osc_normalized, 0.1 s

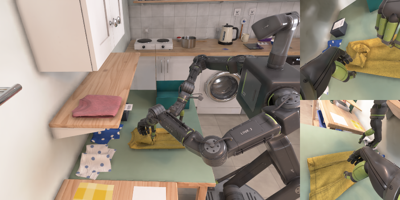R 420 -82 912, 1 14 -99, 69 72 11, 34, tips 15 22 124, 21 71 126, 4 71 125, -12 71 122, -28 73 109. L 569 7 918, -3 4 -100, -56 83 5, 33, tips 15 -23 124, 21 -71 126, 4 -71 126, -13 -71 122, -27 -74 109. Base. Camera 514 836 1625, 5 -86 -51, -100 -4 -3

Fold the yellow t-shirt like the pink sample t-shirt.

[0.095, -0.038, -0.005, -0.006, 0.006, -0.086, 0.29, 0.000, 0.000, 0.000, 0.000, 0.000, 0.000, 0.000, 0.000, 0.000, 0.000, 0.000, 0.000, 0.000, 0.000, 0.000, 0.043, 0.008, -0.005, -0.037, -0.008, 0.060, 0.31, 0.000, 0.000, 0.000, 0.000, 0.000, 0.000, 0.000, 0.000, 0.000, 0.000, 0.000, 0.000, 0.000, 0.000, 0.000, 0.000, 0.000, 0.000]
